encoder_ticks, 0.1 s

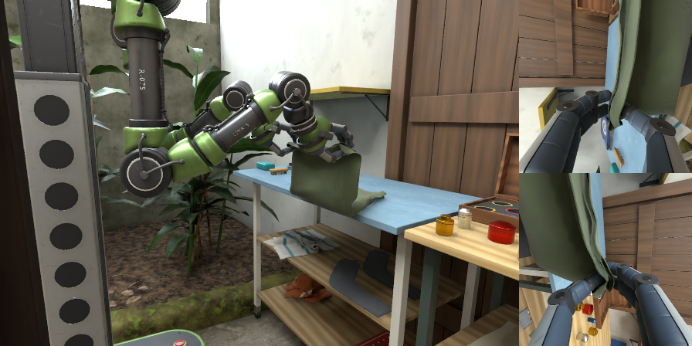R joints 16 -9 135 14 -96 -22, 537 -258 995, 93 19 -31, 30 6 95, 0, tips 0 -9 146, 12 7 147, -12 8 148. L joints -48 3 122 -24 -101 38, 514 -51 995, 95 -1 -31, -31 0 -95, 0, tips 0 17 143, 12 0 145, -12 1 146. Torso joints 595. Base. Camera 11 -909 1073, 40 90 -18, 92 -40 0
2225,1945,3584,2209,950,1798,0,0,-9,146,12,7,147,-12,8,148,1500,2086,3434,1780,898,2483,0,0,17,143,12,0,145,-12,1,146,595,0,0,2048

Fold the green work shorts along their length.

2221,1954,3572,2206,951,1801,0,0,19,129,12,-15,136,-12,-16,136,1508,2091,3423,1785,903,2480,0,0,-3,134,12,15,137,-12,19,135,595,-2,0,2048
